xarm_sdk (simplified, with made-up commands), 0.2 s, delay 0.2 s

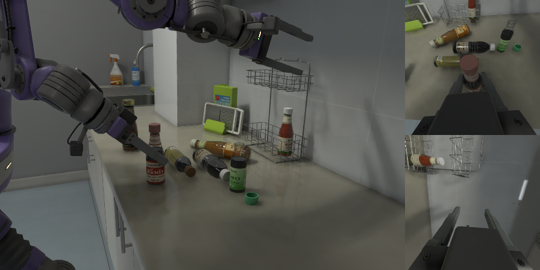R 670 -33 286, 92 29 -27, 26 8 96, 60. L 367 -7 63, 69 27 -67, 37 -93 0, 41. Camera 364 -688 303, 14 95 -27, 99 -15 1
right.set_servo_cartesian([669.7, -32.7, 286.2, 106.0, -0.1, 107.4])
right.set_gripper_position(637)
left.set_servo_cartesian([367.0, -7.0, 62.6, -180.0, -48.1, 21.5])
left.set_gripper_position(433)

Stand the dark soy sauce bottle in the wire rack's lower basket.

left.set_servo_cartesian([368.8, -5.4, 97.1, -180.0, -48.4, 21.5])
left.set_gripper_position(329)
